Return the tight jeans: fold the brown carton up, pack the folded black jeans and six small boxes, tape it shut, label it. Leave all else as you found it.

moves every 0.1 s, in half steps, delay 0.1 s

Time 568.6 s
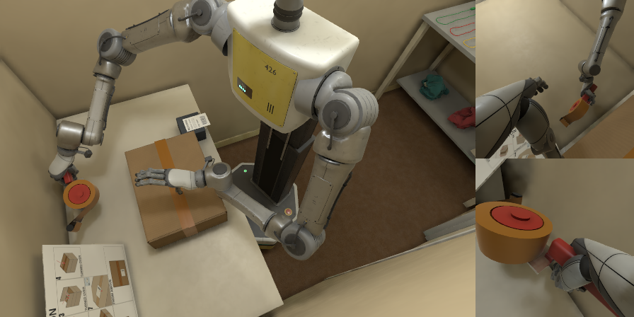C561 R339755364500600499433500426000t523567614i522544580m506538576r490532572e398665450 L432726348424565489564576509104t506539615i525358612m506357612r488357608e551703298

R503544472
R506526488
R505518496
R506520498
R506520495
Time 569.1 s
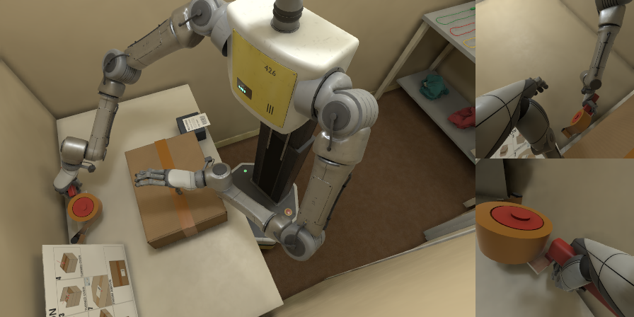C561 R339768357500600500433500426000t523567614i522544580m506538576r490532572e401673438 L432726348424565489564576509104t506539615i525358612m506357612r488357608e551703298

R506520495
R507518497
R507516497
Rm499508479
R504498502
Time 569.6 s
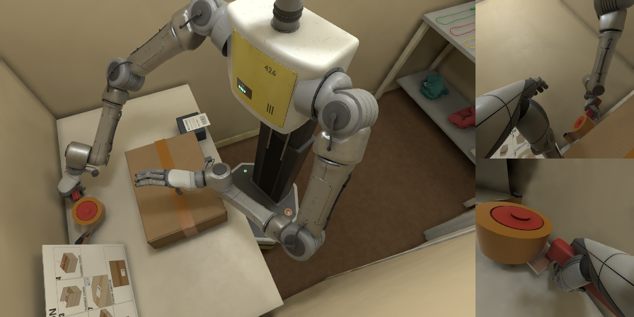C561 R339775356500600500433500426000t523567614i522544580m506538576r490532572e404677433 L432726347424565489564576509104t506539615i525358612m506357612r488357608e551703298

hold
R506494501
hold
Ri500502479
hold
R507492502
hold
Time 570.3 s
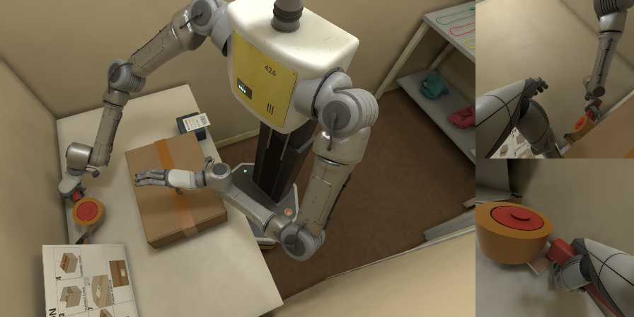C561 R339775356500600500433500426000t523567614i522544580m506538576r490532572e404678433 L432726347424565489564576509104t506539615i525358612m506357612r488357608e551703298

hold
hold
Rt496480513i499499505m499501510r499501509
Rt495473511i500501507m499502511r498502511
R506494501t494471510i501504510m499502511r498502512
Rt495470506i502505510m500504512r498504512
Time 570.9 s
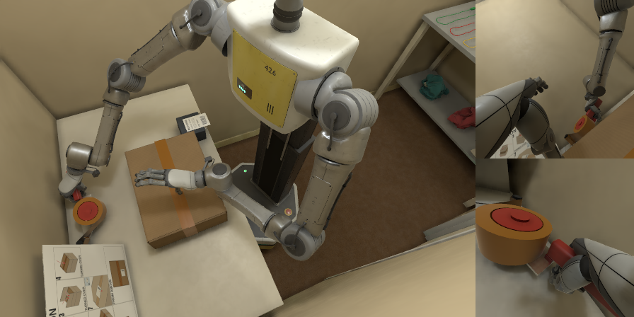C561 R339775356500600500433500426000t520554623i521543585m505538583r489533578e404678433 L432726347424565489564576509104t506539615i525358612m506357612r488357608e551703298

Rt493462507i502506510m500505512r499505512
Rt494466506i501507510m501506512r500506512
R504498499503500500500t497481503i499508509m501508511r500507511
Rt501503500i500509509m500509511r500508511
Rt501505501i501510508m500509511r500509511
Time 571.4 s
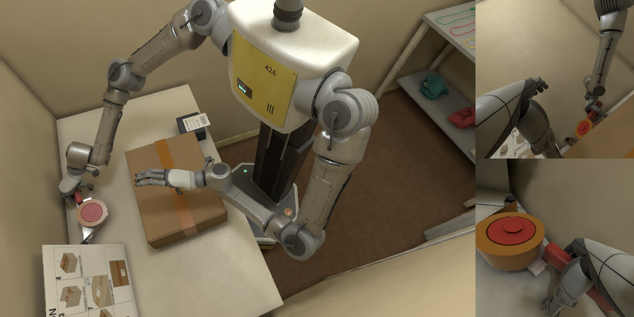C561 R340775356500600500432500426029t511505633i523554603m506546601r488541597e404678433 L432726348424565489564576509104t506539615i525358612m506357612r488357608e551703298

Rt500502501i502511508m500510510r501510510
Ri504510507m500512509r500511510
Ri503505505m501513509r500512509
Ri501498503m500510507r500513508
Rt498487499i502507503m500491501r500496502
